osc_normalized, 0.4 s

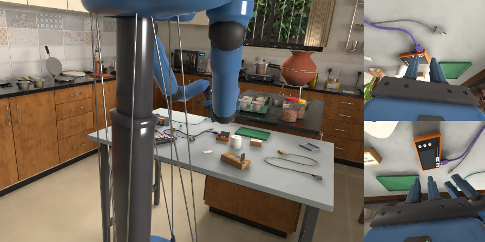R 599 100 115, 38 23 -90, -51 86 1, 21. L 607 207 83, 3 -42 -91, 100 7 1, 31. Base. Camera -649 -778 556, 67 68 -30, 72 -69 6

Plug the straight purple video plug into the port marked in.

[-0.119, -0.325, 0.257, 0.000, 0.000, 0.000, -0.06, -0.368, 0.028, 0.213, 0.097, 0.054, 0.640, 0.18, 0.000, 0.000, 0.000]
